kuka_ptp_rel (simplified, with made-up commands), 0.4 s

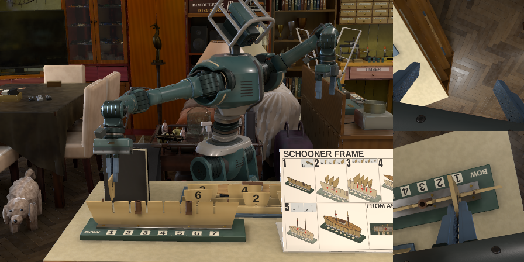R joints 108 112 -96 60 -101 77 1, 168 -827 167, 20 -26 -94, -80 -60 -1, 4. L joints 129 30 -109 103 -57 86 -114, 405 101 317, 0 0 -100, 0 100 0, 110. Torso joints 491. Base. Camera 1262 -1717 667, -63 74 -25, 76 65 -2

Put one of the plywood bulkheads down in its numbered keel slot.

R: PTP_REL {A1 0.57, A2 -0.02, A3 -5.47, A4 -1.04, A5 2.30, A6 -4.44, A7 -0.75}
R: GRIP(0.2)
L: PTP_REL {A1 -0.05, A2 -0.34, A3 0.02, A4 -0.26, A5 0.05, A6 0.03, A7 0.06}
